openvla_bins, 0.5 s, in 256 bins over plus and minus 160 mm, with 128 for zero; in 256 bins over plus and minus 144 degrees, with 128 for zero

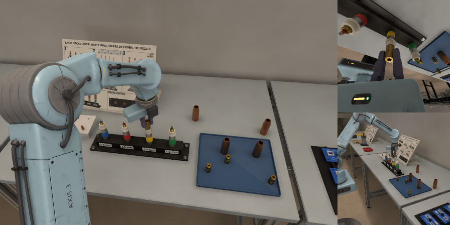R -67 31 786, 2 71 70, 84 -40 38, 17. Base. Camera 717, -3 -71 -70

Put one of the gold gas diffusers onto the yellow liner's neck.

129 133 123 130 165 164 0 128 128 128
